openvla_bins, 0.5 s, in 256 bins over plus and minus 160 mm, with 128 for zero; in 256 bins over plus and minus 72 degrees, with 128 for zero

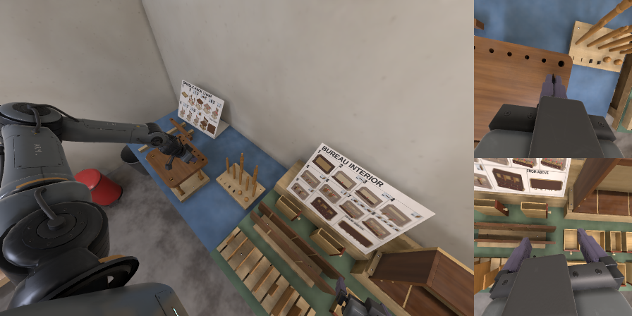R 352 396 471, 45 11 89, 81 38 -45, 94. L -230 4 877, 26 28 92, 70 60 -39, 6. Base. Head 46 57. Camera 997, 0 -54 -84

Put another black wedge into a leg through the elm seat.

128 128 128 128 128 128 255 121 139 131 137 136 124 17 128 128 128 128 128
